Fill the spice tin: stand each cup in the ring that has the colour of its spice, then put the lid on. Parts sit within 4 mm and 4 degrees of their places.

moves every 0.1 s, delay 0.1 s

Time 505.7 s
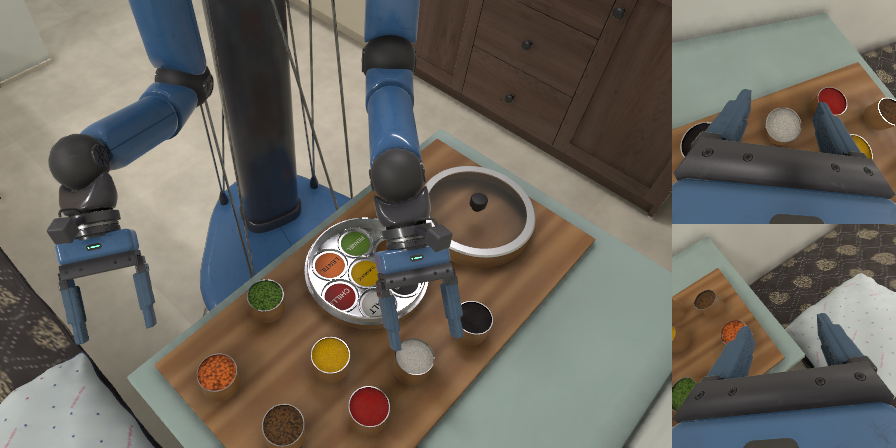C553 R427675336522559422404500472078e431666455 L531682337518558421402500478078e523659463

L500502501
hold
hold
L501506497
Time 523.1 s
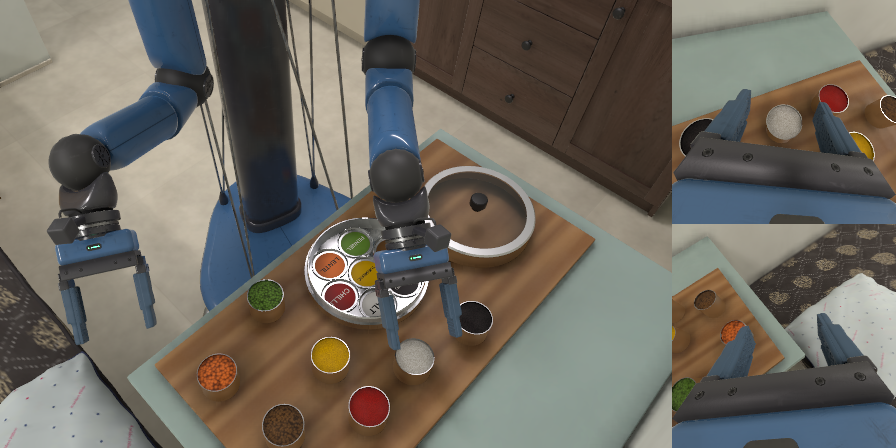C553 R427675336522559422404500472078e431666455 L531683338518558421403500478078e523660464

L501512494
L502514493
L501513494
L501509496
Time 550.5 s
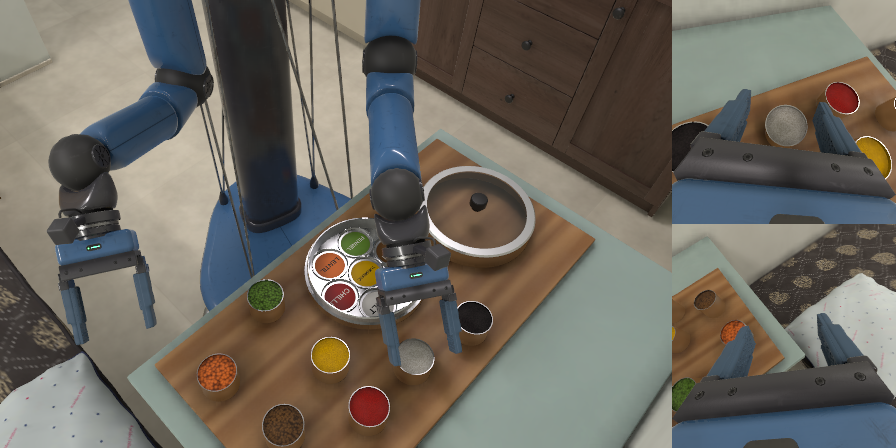C553 R427675336522559422404500472078e431666455 L532690335518557420402500478078e523659462

L500502499
hold
hold
hold
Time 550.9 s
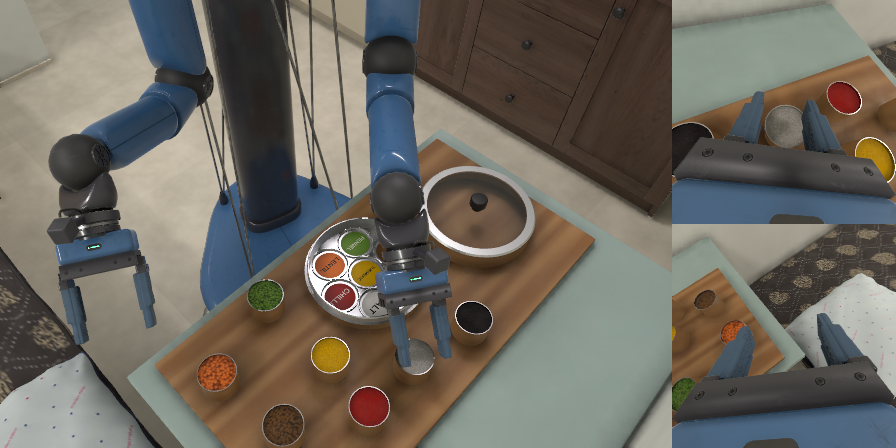C553 R427675336522559422404500472078e431666455 L532691334518557420402500478045e523659461

hold
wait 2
L500492500
L500483501500500500533
L499478505
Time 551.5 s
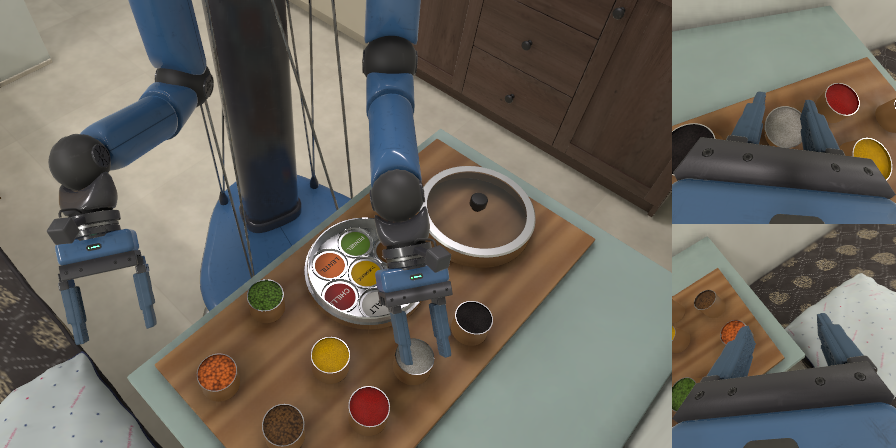C553 R427675336522559422404500472078e431666455 L532688334518557420402500478045e523659461

L498479508
L498489508
L499500506
L500504503
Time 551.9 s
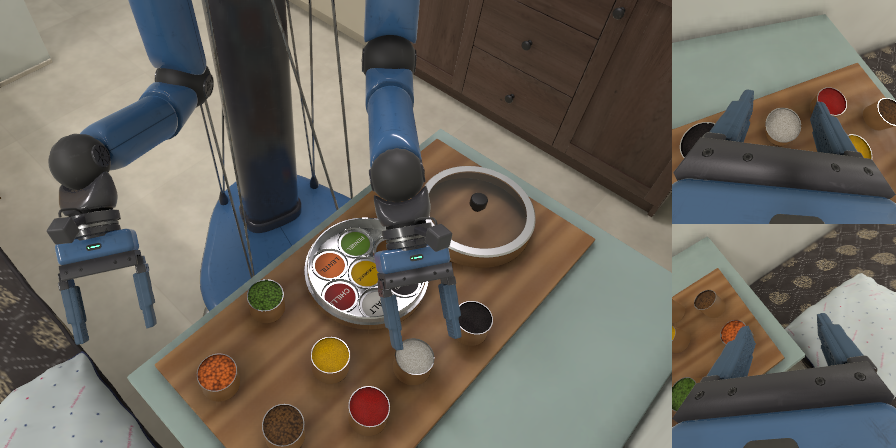C553 R427675336522559422404500472078e431666455 L531682337518557420402500478072e523659463

hold
hold
hold
L501507498
L501513495
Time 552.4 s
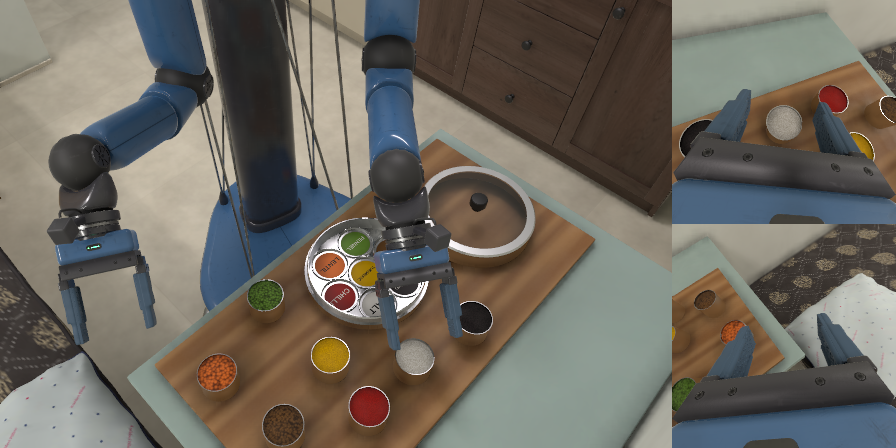C553 R427675336522559422404500472078e431666455 L531683338518557420402500478078e523660464

L501514494
L501512494
L501509496
L501505497500500500467
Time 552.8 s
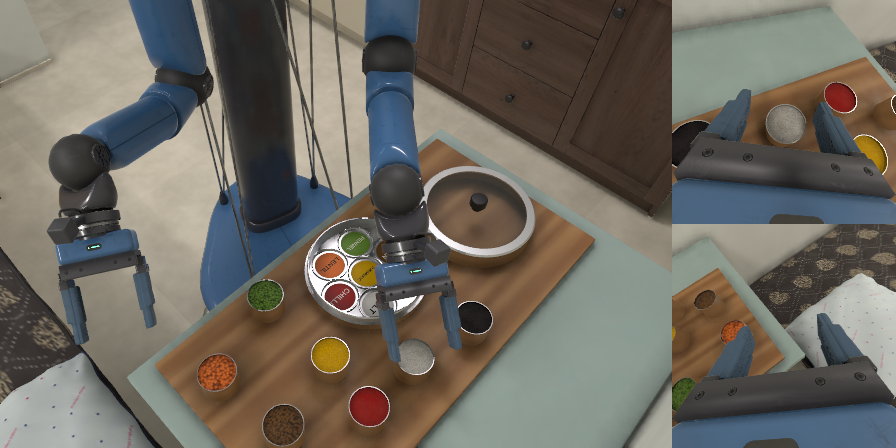C553 R427675336522559422404500472078e431666455 L532689335518558420402500478078e523659462

L500503498
L500502499
hold
hold
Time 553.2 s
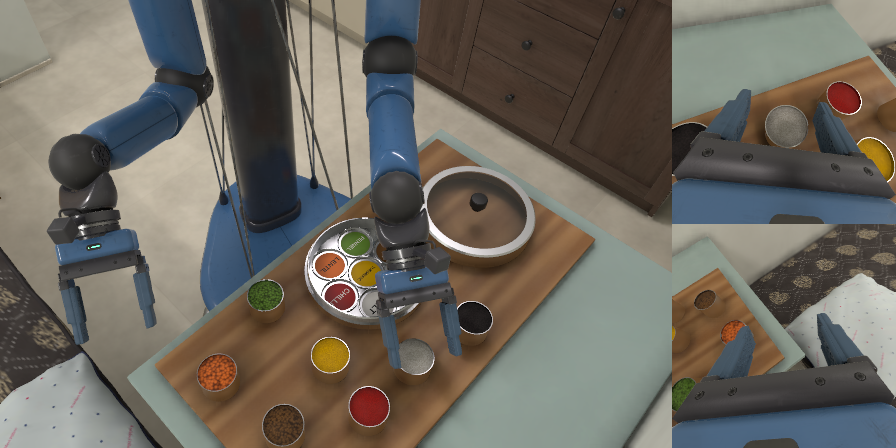C553 R427675336522559422404500472078e431666455 L532691334518558420402500478078e523659461

hold
hold
hold
hold
hold
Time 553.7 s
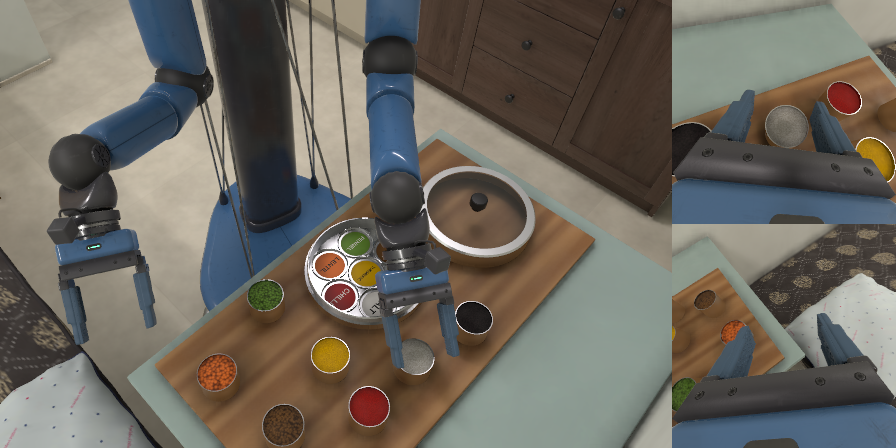C553 R427675336522559422404500472078e431666455 L532691334518558420402500478063e523659461

hold
hold
L500492500
L500484501500500500533
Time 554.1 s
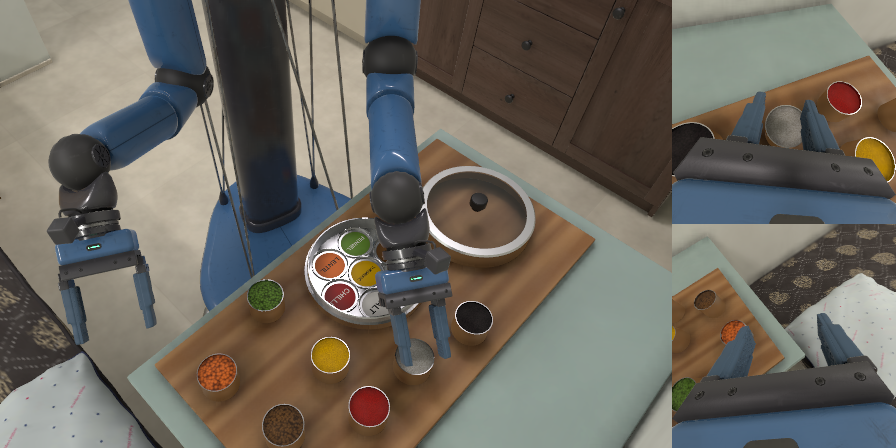C553 R427675336522559422404500472078e431666455 L532691334518558420402500478045e523659461

L499478504
L498478508
L498489508
L499501506
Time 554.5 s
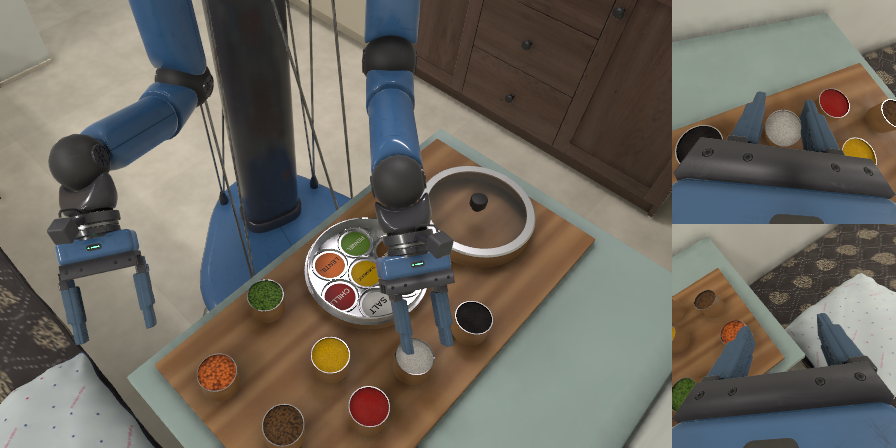C553 R427675336522559422404500472078e431666455 L531683336518558420402500478045e523659462

L500504503
L500502501
hold
hold
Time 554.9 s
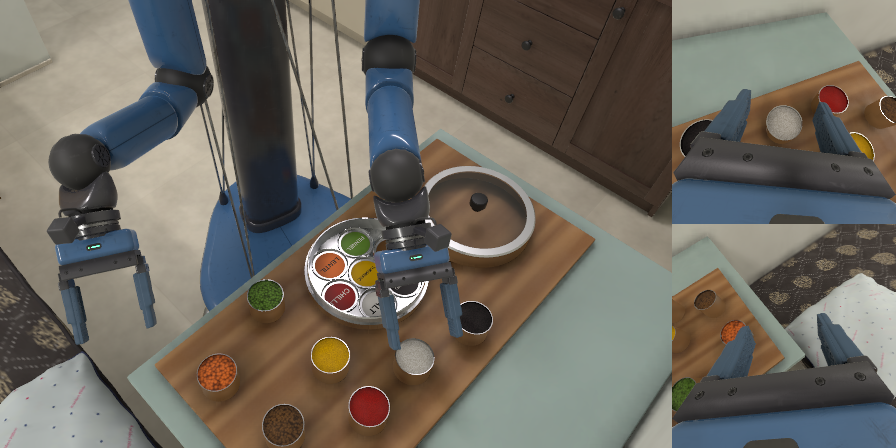C553 R427675336522559422404500472078e431666455 L531683338518558420402500478078e523660464

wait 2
L501506497
L501513495
L501514494
L501512494
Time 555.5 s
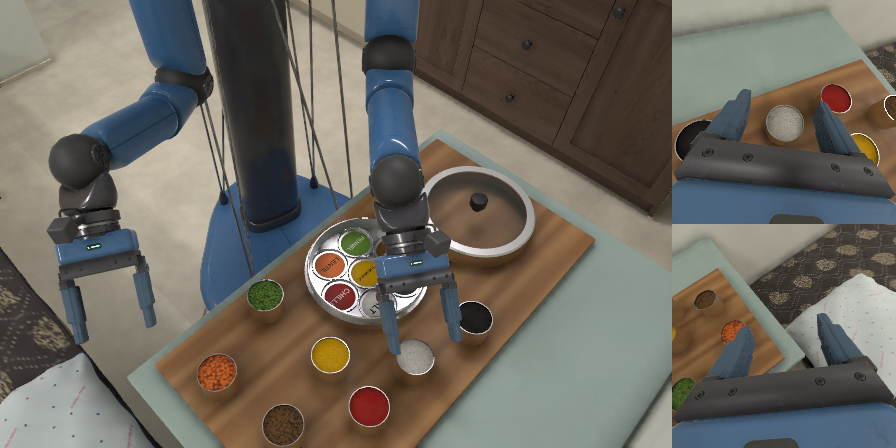C553 R427675336522559422404500472078e431666455 L531686337518558420402500478078e523659463

L501509496
L501506498500500500467
L500503499
L500502499
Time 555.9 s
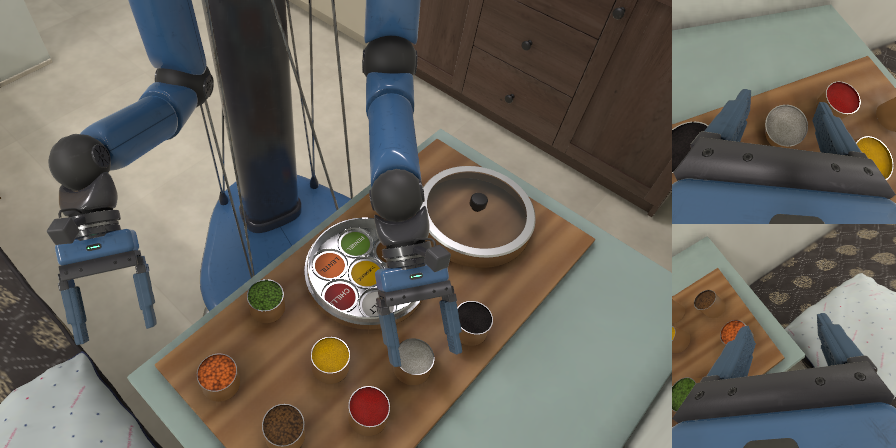C553 R427675336522559422404500472078e431666455 L532690335518558420402500478078e523659462

hold
hold
hold
hold
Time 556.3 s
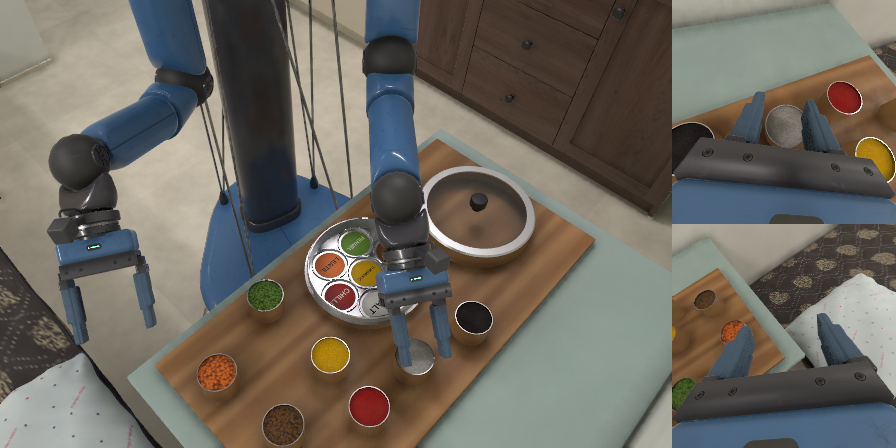C553 R427675336522559422404500472078e431666455 L532691334518558420402500478045e523659461

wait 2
L500492500
L500484501500500500533
L499478504
L498478508
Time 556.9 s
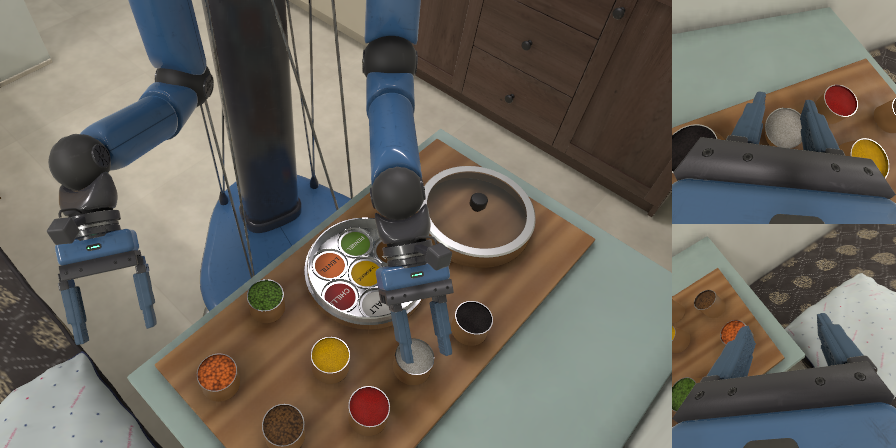C553 R427675336522559422404500472078e431666455 L532687335518558420402500478045e523659461

L498489508
L499501506
L500504503
L500502501
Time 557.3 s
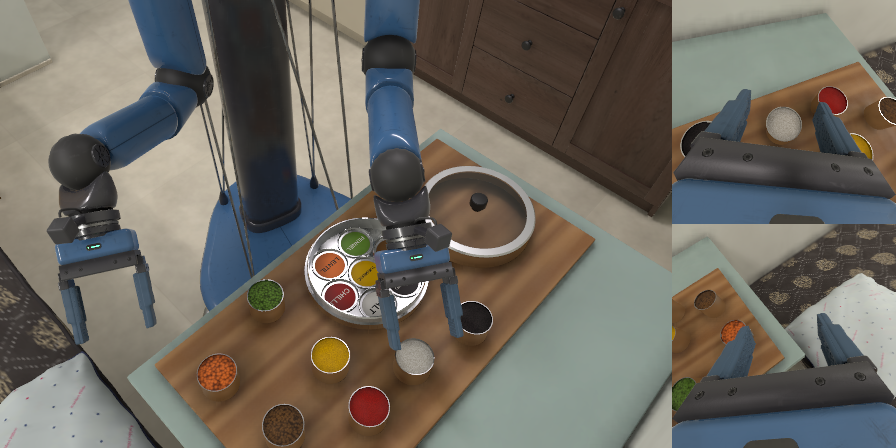C553 R427675336522559422404500472078e431666455 L531683338518558420402500478078e523660464

hold
hold
L500506498
L501512495
